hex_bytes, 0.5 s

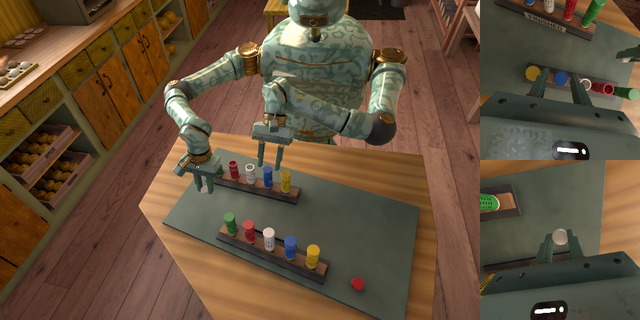R -188 724 554, -6 98 -16, -93 0 36, 27. L 15 666 582, -19 85 -50, -93 0 36, 43. Base. Camera 808, -8 74 67, 99 11 0

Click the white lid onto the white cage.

61D5374CA800800800D41A4D42A9A77FE7E480495B800800800
